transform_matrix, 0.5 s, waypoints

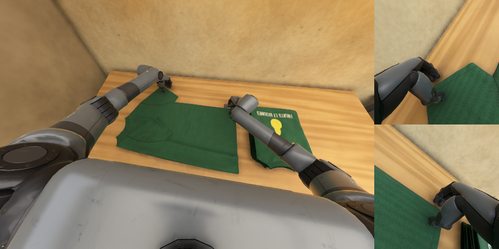R 607 -190 19, 0 1 -100, 100 0 0, 39, tips 17 19 124, 26 75 125, 6 75 125, -15 75 121. L 715 254 18, -1 0 -100, -89 46 1, 39, tips 17 -19 123, 26 -75 124, 6 -75 124, -15 -76 121. Base. Head 9 62. Camera 114 10 671, 46 7 -88, 16 -99 0
right matrix: 0.002 1.000 0.001 0.607 1.000 -0.002 0.010 -0.190 0.010 0.001 -1.000 0.019; gripper: 0.039; thumb: 0.017 0.019 0.124; index: 0.026 0.075 0.125; middle: 0.006 0.075 0.125; ring: -0.015 0.075 0.121
left matrix: -0.463 -0.886 -0.007 0.715 -0.886 0.463 0.005 0.254 -0.001 0.008 -1.000 0.018; gripper: 0.039; thumb: 0.017 -0.019 0.123; index: 0.026 -0.075 0.124; middle: 0.006 -0.075 0.124; ring: -0.015 -0.076 0.121
base: 0.000 0.000 0.000
head: 0.156 1.083

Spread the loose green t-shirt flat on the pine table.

right matrix: 0.001 1.000 0.001 0.607 1.000 -0.001 0.010 -0.190 0.010 0.001 -1.000 0.013; gripper: 0.040; thumb: 0.016 0.019 0.124
left matrix: -0.463 -0.886 -0.007 0.715 -0.886 0.463 0.005 0.254 -0.002 0.008 -1.000 0.012; gripper: 0.040; thumb: 0.017 -0.018 0.123; middle: 0.006 -0.076 0.124; ring: -0.016 -0.076 0.121
